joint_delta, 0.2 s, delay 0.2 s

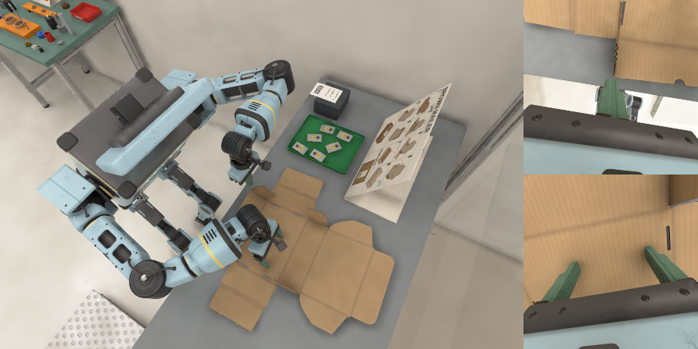R joints 119 12 -83 82 71 -88 60, 602 -8 837, 27 4 -96, 15 -99 0, 100. L joints 139 39 -91 125 100 -91 87, 414 134 906, 8 1 -100, 1 -100 -1, 0. Torso joints 299. Base. Camera 814 -254 1864, -34 39 -86, 82 56 -7

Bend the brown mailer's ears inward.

R486504499497502514496501 L489491501411489488422501 B500500500
